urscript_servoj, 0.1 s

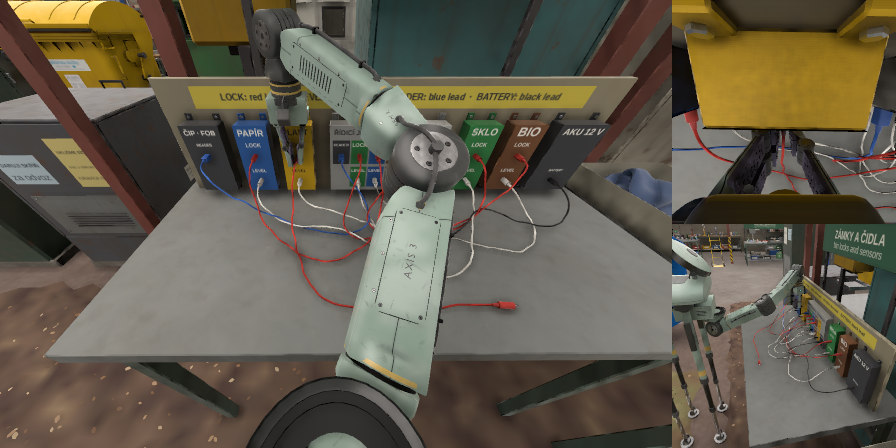R joints 28 115 -76 69 107 -108 46, 791 107 148, 7 1 -100, 2 -100 0, 12. Torso joints 522. Base. Head 0 42. Camera 239 0 408, 74 0 -67, 0 -100 0
servoj([0.4841, 2.0136, -1.3253, 1.2020, 1.8673, -1.8841, 0.8026])
rq_move(230)
set_torso([0.522])
set_base([0.000, 0.000, 0.0000])
set_head([0.0015, 0.7323])

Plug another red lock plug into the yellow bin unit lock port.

servoj([0.4762, 2.0118, -1.3300, 1.1881, 1.8491, -1.8723, 0.7903])
rq_move(255)
set_base([0.000, 0.000, -0.0001])
